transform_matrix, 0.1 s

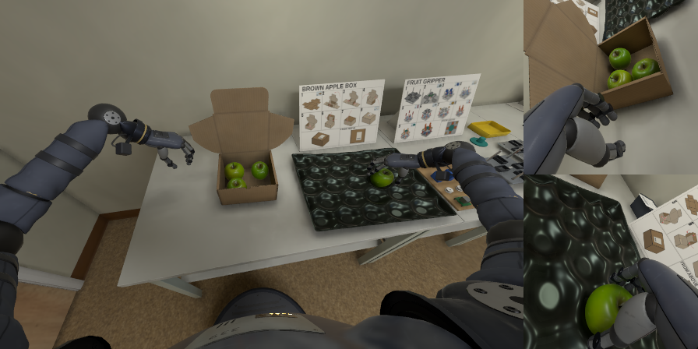R 516 -550 53, 5 6 -100, 64 76 8, 83, tips 15 -3 125, 21 95 127, 4 96 125, -12 97 122, -28 97 106. L 573 220 170, 0 0 -100, -34 94 0, 30, tips 15 -24 125, 21 -69 125, 4 -70 125, -13 -71 122, -28 -72 109. Camera 127 -9 608, 64 -7 -77, -12 -99 0
right matrix: -0.765 0.642 0.050 0.516 0.644 0.762 0.065 -0.550 0.004 0.082 -0.997 0.053; gripper: 0.083; thumb: 0.015 -0.003 0.125; index: 0.021 0.095 0.127; middle: 0.004 0.096 0.125; ring: -0.012 0.097 0.122; little: -0.028 0.097 0.106
left matrix: -0.939 -0.345 0.004 0.573 -0.345 0.939 -0.004 0.220 -0.003 -0.005 -1.000 0.170; gripper: 0.030; thumb: 0.015 -0.024 0.125; index: 0.021 -0.069 0.125; middle: 0.004 -0.070 0.125; ring: -0.013 -0.071 0.122; little: -0.028 -0.072 0.109

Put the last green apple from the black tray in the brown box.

right matrix: -0.765 0.642 0.053 0.516 0.644 0.762 0.063 -0.550 0.001 0.082 -0.997 0.048; gripper: 0.079; thumb: 0.015 0.005 0.126; index: 0.021 0.099 0.126; middle: 0.004 0.094 0.125; ring: -0.012 0.096 0.122
left matrix: -0.939 -0.345 0.004 0.573 -0.345 0.939 -0.004 0.220 -0.002 -0.005 -1.000 0.170; index: 0.021 -0.070 0.125; middle: 0.005 -0.070 0.125
